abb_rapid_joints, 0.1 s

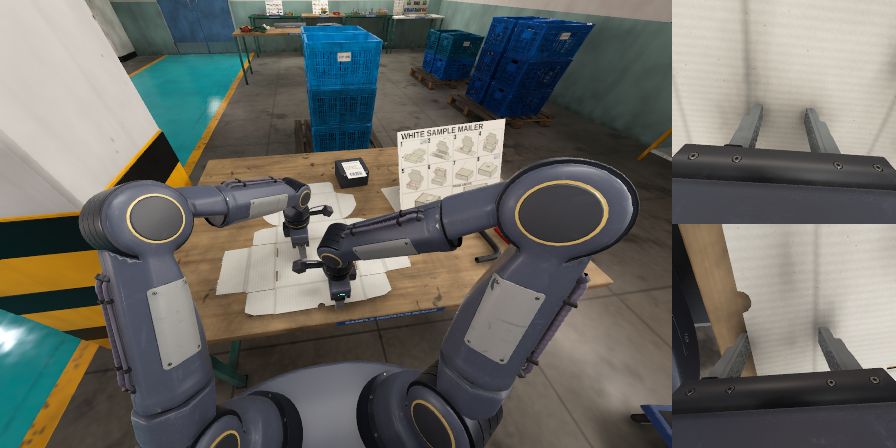R joints -22 25 15 121 -35 49 -30, 339 -51 18, 8 0 -100, 100 3 8, 78. L joints -19 44 7 86 -27 62 -49, 496 37 15, 1 0 -100, -100 -3 -1, 48. Torso joints 378. Base. Camera 50 -11 592, 68 -9 -73, -13 -99 0
T_ROB_R: MoveAbsJ [-21.7,24.7,15.4,121.2,-34.8,48.8,-29.9], vmax, fine, tool0;
T_ROB_R: g_MoveTo 78.3;
T_ROB_L: MoveAbsJ [-19.2,44.0,7.0,85.5,-26.5,61.9,-48.8], vmax, fine, tool0;
T_ROB_L: g_MoveTo 48.4;
Set_torso [378.2];
Set_base [0.0,0.0,0.0];

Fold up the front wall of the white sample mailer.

T_ROB_R: MoveAbsJ [-24.8,21.2,14.6,123.6,-39.3,46.8,-25.0], vmax, fine, tool0;
T_ROB_R: g_MoveTo 77.0;
T_ROB_L: MoveAbsJ [-19.2,44.5,6.7,87.1,-26.9,60.1,-48.1], vmax, fine, tool0;
T_ROB_L: g_MoveTo 49.0;
Set_torso [377.4];
Set_base [0.2,0.0,0.0];
